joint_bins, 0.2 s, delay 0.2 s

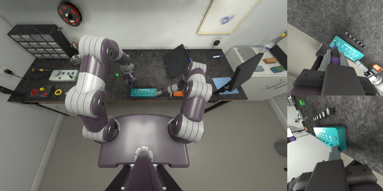R joints 18 69 23 82 67 57 -83, 409 -122 46, -1 81 -58, 1 -58 -81, 0. L joints -11 23 32 91 0 34 35, 447 115 206, 1 -1 -100, 42 -91 1, 29. Torso joints 751. Base. Head 0 64. Camera 2 0 855, 44 0 -90, 0 -100 0

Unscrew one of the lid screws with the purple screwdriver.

128 128 128 128 128 128 128 0 128 128 128 128 130 128 41 1 128 128 128 128 128 128
